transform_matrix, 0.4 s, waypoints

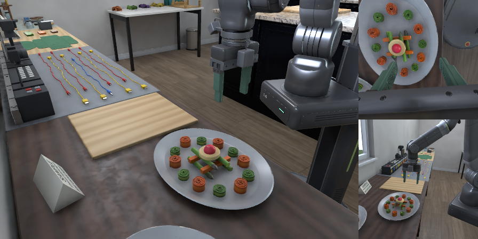R 416 215 200, 0 0 -100, -91 -42 0, 75. Camera 631 793 461, -12 -87 -49, -99 15 -2
matrix: 0.419 -0.908 -0.002 0.416 -0.908 -0.419 -0.001 0.215 0.000 0.003 -1.000 0.200; gripper: 0.075

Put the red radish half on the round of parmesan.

done
